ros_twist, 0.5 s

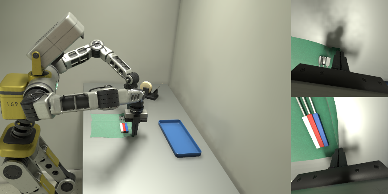R 491 -65 21, 0 0 -100, 100 -2 0, 2. L 493 151 21, 0 0 -100, 100 -2 0, 2. Base. Camera 251 -1322 795, 20 89 -41, 98 -18 9

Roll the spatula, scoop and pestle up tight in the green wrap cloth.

right_twist: {linear: {x: -0.005, y: 0.000, z: 0.011}, angular: {x: 0.00, y: 0.00, z: 0.00}}
right_gripper: {position: 0.002}
left_twist: {linear: {x: -0.004, y: 0.000, z: 0.011}, angular: {x: 0.00, y: 0.00, z: 0.00}}
left_gripper: {position: 0.002}
cmd_vel: {linear: {x: 0.000, y: 0.000}, angular: {z: 0.000}}
